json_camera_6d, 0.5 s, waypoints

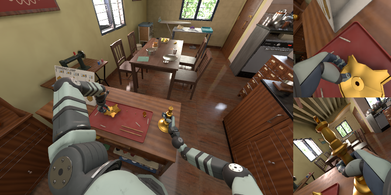R 120 122 706, -74 -47 48, 67 -55 49, 0, tips 12 40 102, 17 43 106, 4 37 103, -10 38 102. L -335 113 832, 44 62 65, 90 -31 -31, 18, tips 13 -23 105, 19 -53 105, 5 -54 104, -8 -34 56. Base. Head 33 46. Camera 1549, 0 -69 -72
{"right": {"position": [0.120, 0.122, 0.706], "rotation": [-0.029, -0.690, -0.723, 0.675, -0.547, 0.495], "gripper": 0.000, "thumb": [0.012, 0.040, 0.102], "index": [0.017, 0.043, 0.106], "middle": [0.004, 0.037, 0.103], "ring": [-0.010, 0.038, 0.102]}, "left": {"position": [-0.335, 0.113, 0.832], "rotation": [-0.005, -0.720, 0.694, 0.897, -0.310, -0.315], "gripper": 0.018, "thumb": [0.013, -0.023, 0.105], "index": [0.019, -0.053, 0.105], "middle": [0.005, -0.054, 0.104], "ring": [-0.008, -0.034, 0.056]}, "base": [0.000, 0.000, 0.000], "head": [0.570, 0.803]}

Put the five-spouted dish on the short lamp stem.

{"right": {"position": [0.120, 0.122, 0.707], "rotation": [-0.029, -0.691, -0.722, 0.675, -0.547, 0.495], "gripper": 0.000, "thumb": [0.015, 0.053, 0.095], "index": [0.016, 0.029, 0.099], "middle": [0.004, 0.035, 0.102], "ring": [-0.010, 0.038, 0.102]}, "left": {"position": [-0.326, 0.116, 0.835], "rotation": [-0.004, -0.717, 0.697, 0.894, -0.314, -0.319], "gripper": 0.010, "thumb": [0.013, -0.030, 0.105], "index": [0.020, -0.054, 0.106], "middle": [0.005, -0.049, 0.105], "ring": [-0.008, -0.034, 0.056]}, "base": [0.000, 0.000, 0.000], "head": [0.569, 0.803]}
